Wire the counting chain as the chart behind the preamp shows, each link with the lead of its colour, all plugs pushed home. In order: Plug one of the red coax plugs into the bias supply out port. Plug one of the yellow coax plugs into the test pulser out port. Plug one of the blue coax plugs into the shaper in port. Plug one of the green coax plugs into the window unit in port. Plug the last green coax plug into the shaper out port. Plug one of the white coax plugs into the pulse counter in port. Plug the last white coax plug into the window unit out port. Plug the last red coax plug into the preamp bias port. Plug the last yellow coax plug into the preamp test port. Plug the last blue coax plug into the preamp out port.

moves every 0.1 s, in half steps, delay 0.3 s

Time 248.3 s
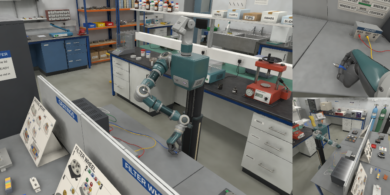C525 R550731536519591463409502459000t518536606i519555607m506545562r490542556l478542551e497651587

R423486531503554490500t503521487i505481486l501500501e465502538
R420490526503554490500t503523485i505479484e464486526
R417492523503556490500t503521487i505481486e464484527
R416494521501554490500t503517490i504484489e464480527
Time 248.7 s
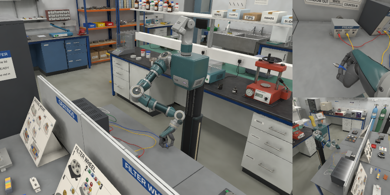C525 R535726544510591460400509497000t518536606i519555607m506546562r490543555l478542550e488657599

R414500520498554491500e463478529
R410502517498554491500t502512494i503488493m500500499r500501499l500500499
R410508513498552491500t501510495i502490494
R409514507498548491500m500499500l500499500e472482528
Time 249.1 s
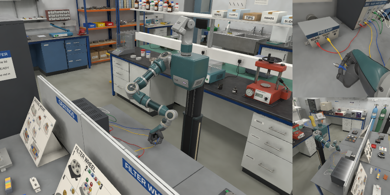C525 R517724549500591459408517536000t519536606i519555607m506546562r490543555l478542551e480654605

R412518503496544493500m500500501r500500501l500500501e476478518
R418516497495540495500t502513493i503488492
R436510491497526495500t502515492i503486490m500500501
R457504482499512498500t501511495i502489493
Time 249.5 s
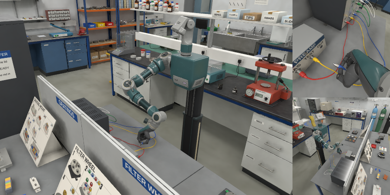C525 R496727551490590459429523567000t519535606i519555608m506545561r490544555l478542550e474651613

R479500486i502490494
Rt501510495i501490493l501500500
Ri499489493
Ri501490493
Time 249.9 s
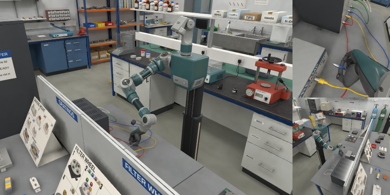C525 R483729549486590459443526577000t519535606i521555608m506545563r490544556l478542551e472649615

R500498500502500501500
R492498492505500495500
R486498484509502488500
R482500483510502486500
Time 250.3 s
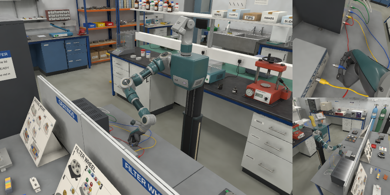C525 R483729549486590459442526577000t518535606i522555608m506545563r490544556l478542551e472649615

R483498485509500488500
R490498491506500493500t503511495i499489493
hold
hold
